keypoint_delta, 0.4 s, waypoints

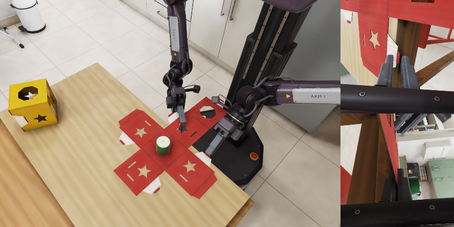R 80 729 526, 17 0 -99, 0 -100 0, 1. L 167 714 400, -51 69 -51, 49 72 49, 12. Base. Camera 1495, 4 79 61, 100 -5 0

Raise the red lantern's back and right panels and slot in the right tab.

R500500500500496500500505500 L484502486514514513511519510 B500500500
